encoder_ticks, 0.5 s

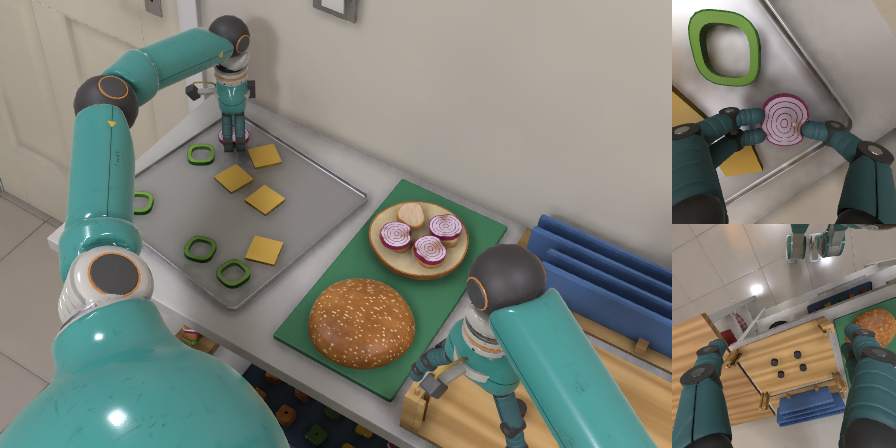R joints 156 83 -80 123 136 -102 -12, 323 -184 283, 0 0 -100, 0 100 0, 126, tips 0 -75 146, 12 74 147, -12 74 147. L joints 103 89 -92 55 -70 78 42, 534 605 6, 0 0 -100, 57 82 0, 35, tips 0 26 129, 12 -27 130, -12 -26 130. Torso joints 369. Base. Camera -149 -472 1168, 44 50 -74, 78 -63 4
3826,2998,1136,3443,3593,885,1907,126,0,-75,146,12,74,147,-12,74,147,3219,3063,1006,2676,1256,2939,2529,35,0,26,129,12,-27,130,-12,-26,130,369,0,0,2048

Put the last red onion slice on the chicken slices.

3826,2997,1136,3442,3593,885,1907,126,0,-75,146,12,74,147,-12,74,147,3221,3063,1007,2676,1255,2941,2529,20,0,20,127,12,-21,128,-12,-22,129,369,0,0,2048
